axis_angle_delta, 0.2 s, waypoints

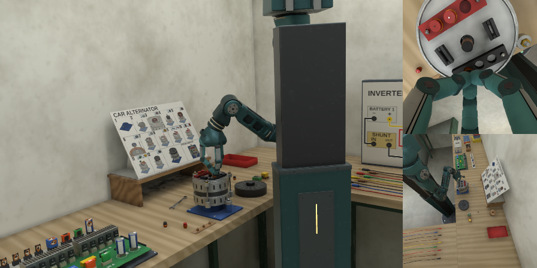R 23 305 168, -1 0 -100, -24 -97 0, 0, tips 0 -5 151, 6 4 153, -6 4 153. Base. Camera -1363 409 552, 98 -5 -18, -6 -100 -6

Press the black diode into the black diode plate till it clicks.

position: 0.1 0.3 -0.2; rotation: 0.83 -0.53 -0.18 0.2; thumb: 0.0 -0.8 -0.1; index: 0.3 0.2 -0.3; middle: -0.4 0.2 -0.3
base: 0.0 0.0 0.0
